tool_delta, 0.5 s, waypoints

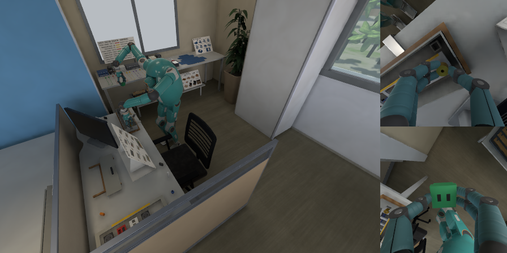R -847 856 1799, 0 100 1, 31 -1 95, 42, tips 0 -29 145, 12 29 146, -12 29 146. L -616 1000 1173, 0 100 0, -6 0 -100, 13, tips 0 16 145, 12 -14 146, -12 -15 146. Base. Camera 1815, -2 66 75, 100 3 0

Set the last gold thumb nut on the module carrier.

R500500500500500500485t500528490i500476492m500476492 L500500506500500500487t500484493i500513495m500512496 B500500500
